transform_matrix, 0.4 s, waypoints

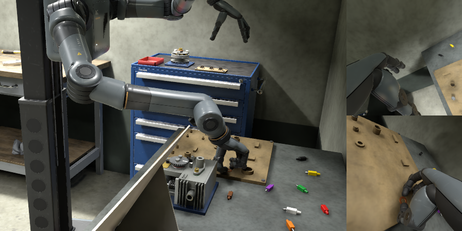R 624 -360 -2, 0 1 -100, 85 52 0, 6, tips 17 30 107, 25 60 108, 6 44 72, -13 40 65. L 606 -12 363, 0 0 -100, -100 0 0, 96, tips 17 13 122, 29 -106 123, 6 -107 125, -18 -107 121. Base. Camera 523 -1417 522, -7 95 -32, 99 9 4
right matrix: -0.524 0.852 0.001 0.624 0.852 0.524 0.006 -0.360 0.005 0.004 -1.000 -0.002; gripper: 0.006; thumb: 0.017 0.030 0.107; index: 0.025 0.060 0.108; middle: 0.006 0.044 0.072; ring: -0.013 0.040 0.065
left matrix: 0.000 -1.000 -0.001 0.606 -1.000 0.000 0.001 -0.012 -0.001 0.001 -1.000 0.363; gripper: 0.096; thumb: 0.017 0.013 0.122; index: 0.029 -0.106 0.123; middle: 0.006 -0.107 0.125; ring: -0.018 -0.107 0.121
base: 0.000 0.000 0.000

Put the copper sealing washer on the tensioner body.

right matrix: -0.523 0.852 0.001 0.624 0.852 0.523 0.006 -0.360 0.005 0.004 -1.000 0.007; gripper: 0.000; thumb: 0.018 0.038 0.104; index: 0.024 0.053 0.106; middle: 0.006 0.044 0.068; ring: -0.013 0.040 0.060
left matrix: 0.000 -1.000 -0.001 0.606 -1.000 0.000 0.000 -0.012 0.000 0.001 -1.000 0.363
